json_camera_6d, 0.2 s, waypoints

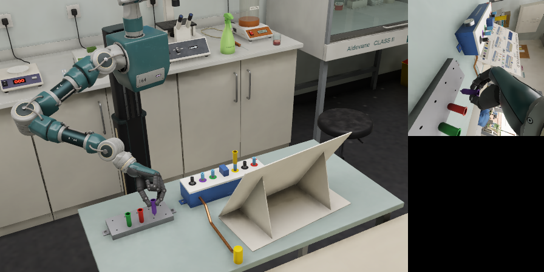R -165 215 1433, 21 95 -24, 96 -16 21, 10, tips 15 33 124, 24 59 125, 6 58 125, -10 40 61, -21 40 55. Base. Camera 968, -4 -87 -49
{"arm": {"position": [-0.165, 0.215, 1.433], "rotation": [-0.160, 0.274, 0.948, 0.964, -0.162, 0.210], "gripper": 0.010, "thumb": [0.015, 0.033, 0.124], "index": [0.024, 0.059, 0.125], "middle": [0.006, 0.058, 0.125], "ring": [-0.010, 0.040, 0.061], "little": [-0.021, 0.040, 0.055]}, "base": [0.000, 0.000, 0.000]}

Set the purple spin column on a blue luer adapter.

{"arm": {"position": [-0.145, 0.181, 1.433], "rotation": [-0.158, 0.279, 0.947, 0.966, -0.155, 0.207], "gripper": 0.000, "thumb": [0.016, 0.041, 0.122], "index": [0.023, 0.054, 0.124], "middle": [0.006, 0.055, 0.123], "ring": [-0.010, 0.040, 0.059], "little": [-0.021, 0.040, 0.053]}, "base": [0.000, 0.000, 0.000]}
